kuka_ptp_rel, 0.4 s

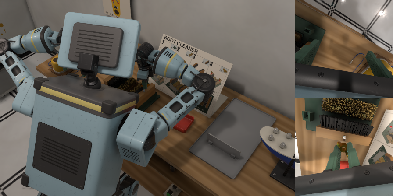R joints 130 29 -80 112 -80 99 -14, 443 -86 910, 0 1 -100, 99 16 0, 17. L joints 152 68 -93 134 -66 99 -112, 358 281 947, -1 0 -100, 0 100 0, 110. Torso joints 289. Base. Camera -525 -587 1955, 62 31 -72, 43 -90 -3

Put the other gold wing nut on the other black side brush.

R: PTP_REL {A1 -0.45, A2 -0.92, A3 -0.54, A4 -0.36, A5 -1.09, A6 -0.51, A7 0.35}
R: GRIP(0.1)
